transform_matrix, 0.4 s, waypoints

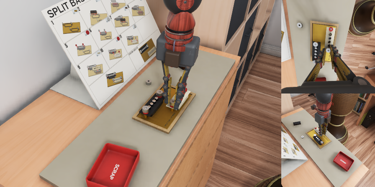R 598 209 846, 0 0 -100, -100 3 0, 15. Camera 481 785 1335, 26 -73 -63, -94 -34 0
matrix: -0.029 -1.000 0.000 0.598 -1.000 0.029 -0.004 0.209 0.004 0.000 -1.000 0.846; gripper: 0.015

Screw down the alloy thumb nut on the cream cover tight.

matrix: -0.842 -0.539 -0.004 0.598 -0.539 0.842 -0.004 0.209 0.005 -0.001 -1.000 0.846; gripper: 0.009
